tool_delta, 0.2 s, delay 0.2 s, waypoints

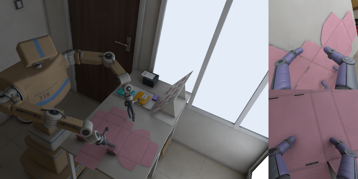R -52 1280 876, 36 81 45, 79 -1 -61, 89, tips 0 -55 145, 0 52 146. L 105 1237 1065, 23 87 -45, 29 -50 -82, 54, tips 0 36 146, 0 -35 147. Base. Camera 1297, 7 66 74, 100 -10 0

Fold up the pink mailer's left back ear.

R491499511499499500499t500503502i500501500 L501499502500500500501t500500500i500500500 B500499500
